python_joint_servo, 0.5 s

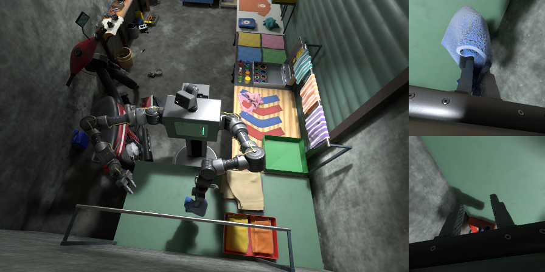R joints 104 73 -105 121 -48 -1 41, 515 -342 1008, 45 42 -78, -87 0 -50, 45. L joints 120 19 -105 109 -66 -2 94, 575 82 1109, 45 -17 -88, 89 8 44, 14. Torso joints 734. Base. Camera 769 123 2278, -48 -3 -88, -9 100 2
right.servo_j([1.819, 1.275, -1.836, 2.112, -0.843, -0.009, 0.718])
right.gripper.move(0.045)
left.servo_j([2.098, 0.331, -1.834, 1.895, -1.151, -0.029, 1.633])
left.gripper.move(0.014)
torso.move(0.734)
base.move(0.000, 0.000, 0.000)

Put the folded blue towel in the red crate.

right.servo_j([1.817, 1.276, -1.837, 2.112, -0.841, -0.010, 0.717])
left.servo_j([2.083, 0.589, -1.845, 1.912, -1.143, -0.060, 1.346])
left.gripper.move(0.007)
